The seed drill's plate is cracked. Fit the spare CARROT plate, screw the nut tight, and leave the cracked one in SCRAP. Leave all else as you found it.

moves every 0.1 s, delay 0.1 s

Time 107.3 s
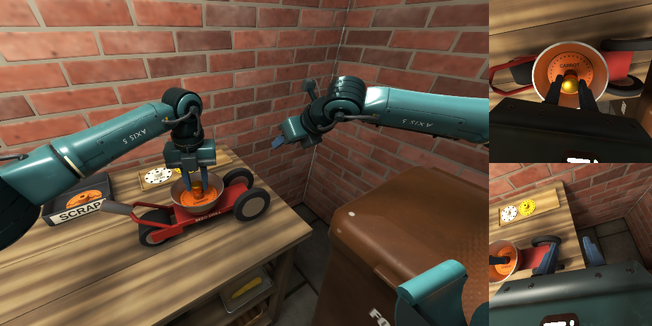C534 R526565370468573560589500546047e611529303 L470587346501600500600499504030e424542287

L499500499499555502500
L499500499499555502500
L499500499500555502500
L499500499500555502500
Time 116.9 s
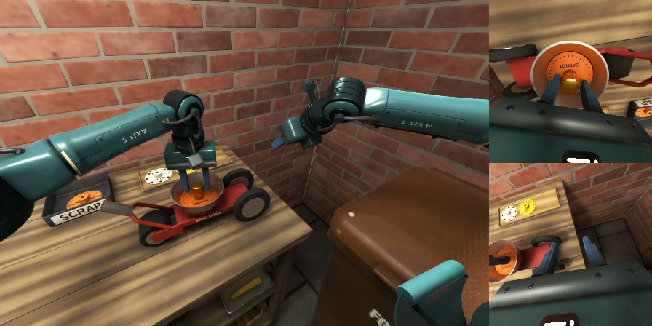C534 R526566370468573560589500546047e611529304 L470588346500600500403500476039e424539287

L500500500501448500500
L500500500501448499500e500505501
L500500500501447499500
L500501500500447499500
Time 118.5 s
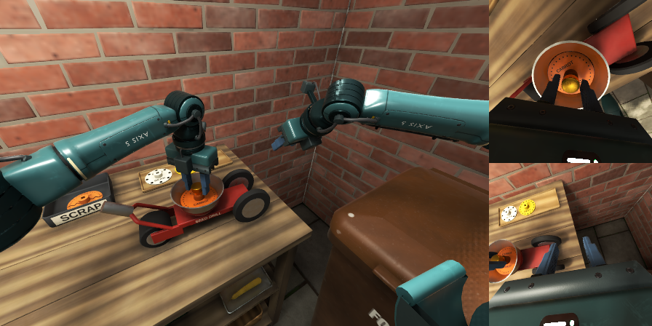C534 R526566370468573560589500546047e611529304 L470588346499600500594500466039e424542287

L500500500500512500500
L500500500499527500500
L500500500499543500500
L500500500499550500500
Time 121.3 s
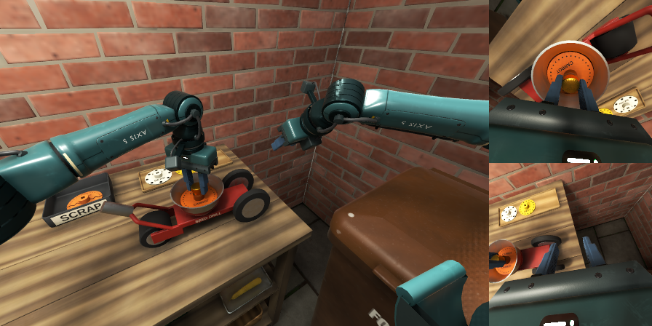C534 R526566370468573560589500546047e611529304 L470588346501600499408501538030e424540287

L499500500500509501500
L499500500501507501500
hold
hold
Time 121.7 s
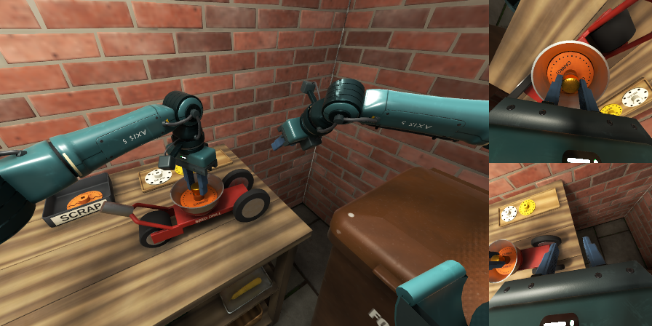C534 R526566370468573560589500546047e611529303 L470588346501600500413501550030e424540287

L499500500500492501510
L499500500500481501509
L500500500501465501500
L501500500501453500500
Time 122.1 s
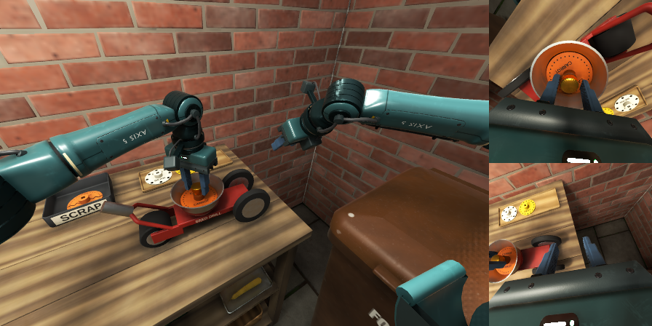C534 R526566370468573560589500546047e611529304 L470588346500600499405500531039e424540287

L501500500501448500500
L500500500501447499500
L500500500501447499500
L500500500500447499500
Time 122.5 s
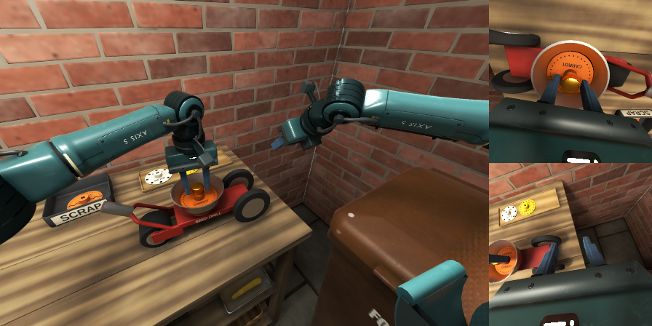C534 R526566370468573560589500546047e611529304 L470588346500600500410500456039e424540287

L500500500500447500500
L500500500501451500500
L500500500501469500500e500505500
hold
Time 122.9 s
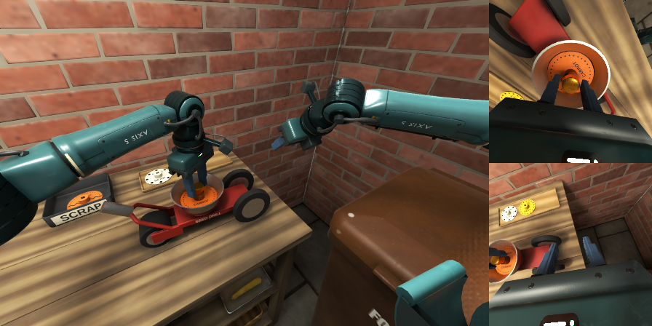C534 R526566370468573560589500546047e611529304 L470588346499600500463500407039e424540287

hold
L500499500500500500500
hold
L500500500500501500460
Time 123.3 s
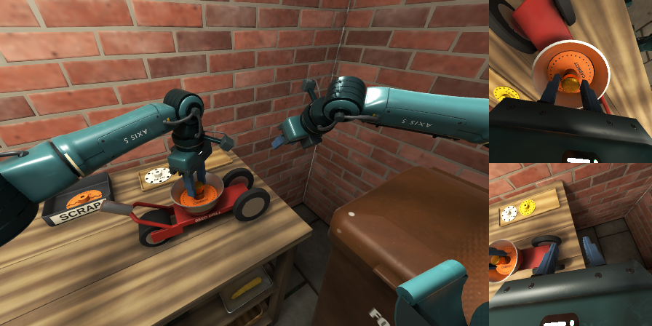C534 R526565370468573560589500546047e611529304 L470587346499600500467499406039e424541287

L501500500500504500500
L500500500500511500500
L500500500500528500500
L500500500499543500500
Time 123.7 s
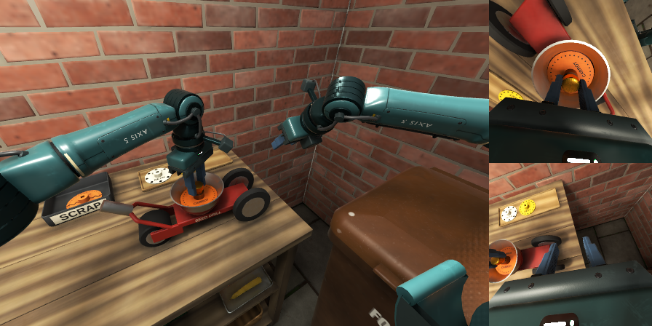C534 R526565370468573560589500546047e611529304 L470587346500600500455500411030e424541287

L500500499499550500500
L500501499499551501500
L499501500499546501500
L500501500499540501500
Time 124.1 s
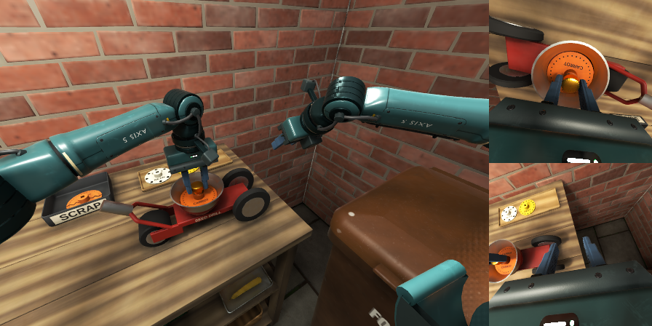C534 R525565370468573560589500546047e611529304 L470587346500600500408500461031e424540287

L500501499499533500500
L500501499500527500500
L499501500500521500500
L499501500500516501500
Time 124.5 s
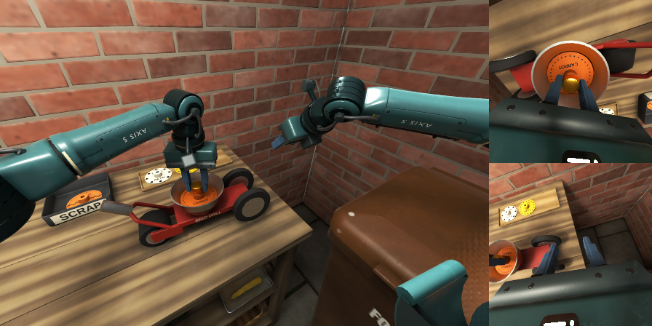C534 R526565370468573560589500546047e611529304 L470587346500600500400500504031e424540287

L499501500500509500500
L499501500500504500500
hold
hold
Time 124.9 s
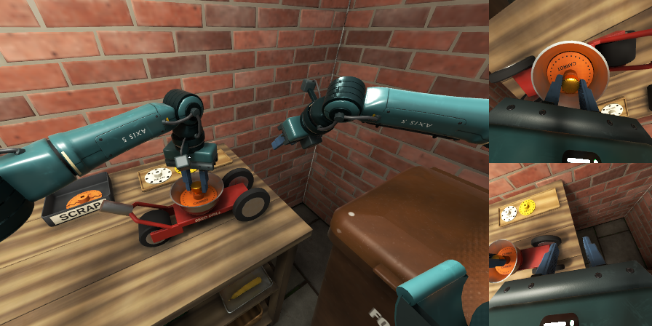C534 R526565370468573560589500546047e611529304 L470587346500600500401500514030e424540287

L499501500500501500510
L499501500500501500509
L500500500
hold
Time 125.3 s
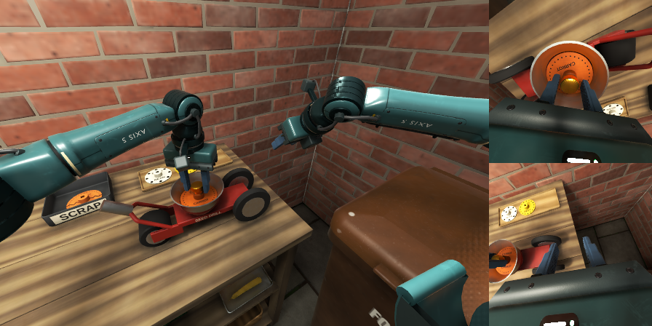C534 R526565370468573560589500546047e611529304 L470588346500600500401500515039e424540287

L501494500500500500511
L500484500
L498474497502499500500
L494470493505498499500
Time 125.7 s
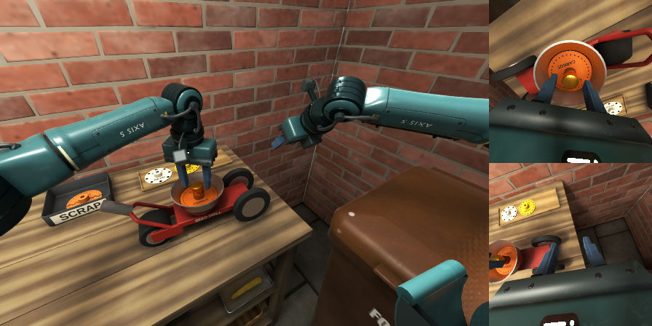C534 R526565370468573560589500546047e611529303 L470583346500600500401500515050e424538287

L490472490509497497500
L487479487513496496500
L485483486515496495500
L484485485515496495500
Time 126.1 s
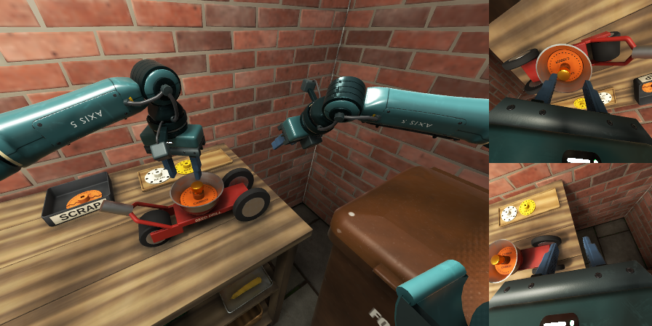C534 R526565370468573560589500546047e611529303 L465572341504599517401502510050e412533282

L484485484515495495500
L485485483516495495500
L486486485515496496500
L488487487512497496500
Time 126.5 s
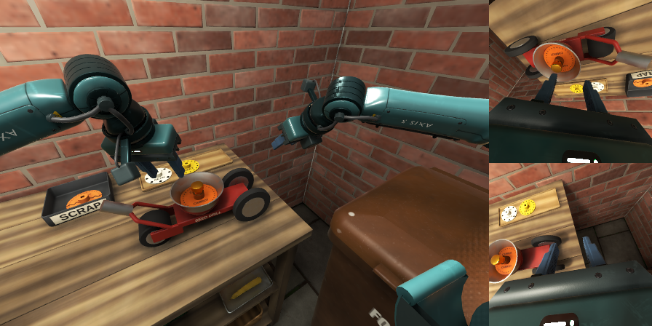C534 R526565370468573560589500546047e611529304 L458565334508591540400508504050e396534272

L491491491508497497500
L494494494505498498500
L497497497503499499500
L498499499
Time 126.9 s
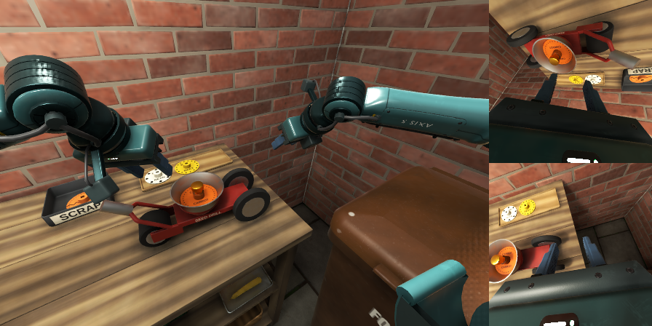C534 R526565370468573560589500546047e611529304 L454561330510585551401511501050e388535264

hold
hold
hold
hold
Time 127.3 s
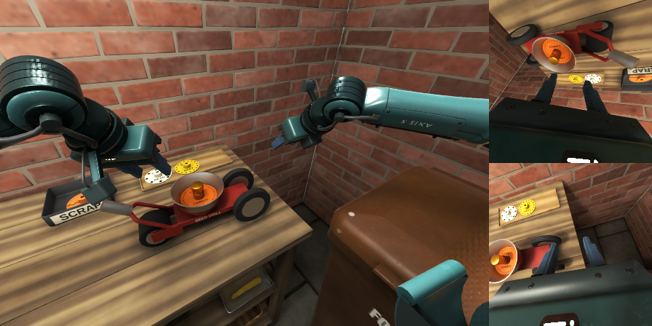C534 R526565370468573560589500546047e611529304 L454561330510585552401511501050e388535264

hold
hold
hold
hold
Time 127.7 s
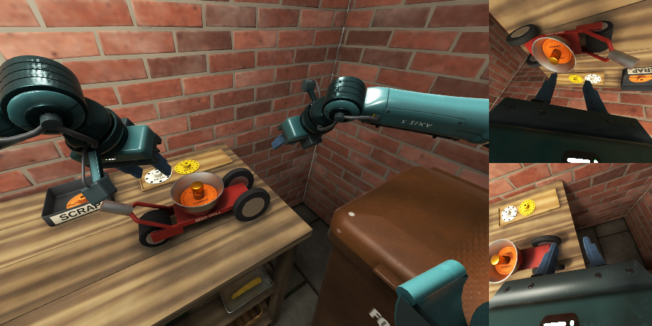C534 R526565370468573560589500546047e611529304 L454561330510585551401511501050e388535264

done
